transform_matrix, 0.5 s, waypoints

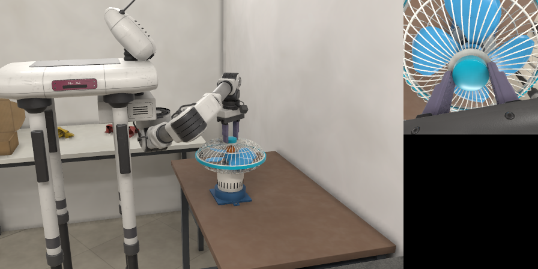R 533 -58 251, 1 0 -100, -87 -49 -1, 47. Base. Camera 56 -1466 710, 24 93 -29, 97 -25 -1
matrix: 0.491 -0.871 0.010 0.533 -0.871 -0.491 0.002 -0.058 0.003 -0.010 -1.000 0.251; gripper: 0.047
base: 0.000 0.000 0.000

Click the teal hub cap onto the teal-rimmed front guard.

matrix: 0.492 -0.871 0.002 0.533 -0.871 -0.492 0.002 -0.058 -0.001 -0.003 -1.000 0.253; gripper: 0.045
